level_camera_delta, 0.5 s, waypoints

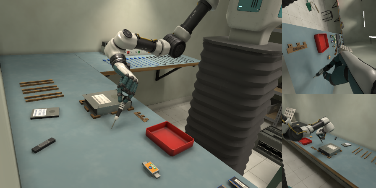R -40 327 691, -22 80 -56, 86 -11 -50, 1, tips 20 37 124, 15 62 125, 6 44 67, -10 41 59, -21 38 54. Base. Camera 1226, 4 40 92, 100 -9 0

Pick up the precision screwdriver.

R505519523508489510499t500504499i500495499m500500500r500500500l501500500 B500500500
